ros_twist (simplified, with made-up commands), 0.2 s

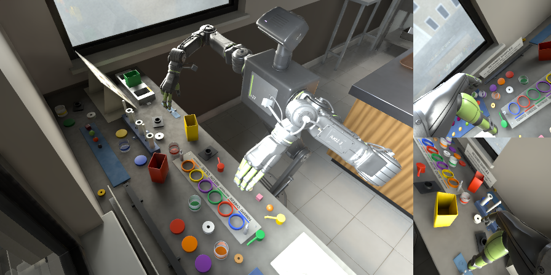R 375 -333 150, -2 -1 -100, 85 53 -2, 94, tips 14 -8 124, 24 102 125, 6 101 125, -10 40 66, -21 39 60. L 422 327 349, 0 0 -100, -100 1 0, 96, tips 15 12 123, 21 -106 124, 4 -106 125, -13 -107 122, -28 -104 102. Base. Camera 774 619 962, -37 -58 -73, -85 53 1

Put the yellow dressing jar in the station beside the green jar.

right_twist: {linear: {x: -0.044, y: 0.229, z: -0.003}, angular: {x: 0.03, y: 0.00, z: 1.15}}
right_gripper: {position: 0.095}
right_thumb: {thumb_x: 0.000, thumb_y: 0.000, thumb_z: 0.000}
right_index: {index_x: 0.000, index_y: 0.007, index_z: 0.000}
right_middle: {middle_x: 0.004, middle_y: 0.005, middle_z: 0.000}
right_ring: {ring_x: 0.000, ring_y: 0.000, ring_z: 0.000}
right_little: {little_x: 0.000, little_y: 0.000, little_z: 0.000}
left_twist: {linear: {x: 0.000, y: 0.000, z: 0.000}, angular: {x: 0.00, y: 0.00, z: 0.00}}
left_gripper: {position: 0.096}
left_thumb: {thumb_x: 0.000, thumb_y: 0.000, thumb_z: 0.000}
left_index: {index_x: 0.000, index_y: 0.000, index_z: 0.000}
left_middle: {middle_x: 0.000, middle_y: 0.000, middle_z: 0.000}
left_ring: {ring_x: 0.000, ring_y: 0.000, ring_z: 0.000}
left_little: {little_x: 0.000, little_y: 0.000, little_z: 0.000}
cmd_vel: {linear: {x: 0.000, y: 0.000}, angular: {z: 0.00}}
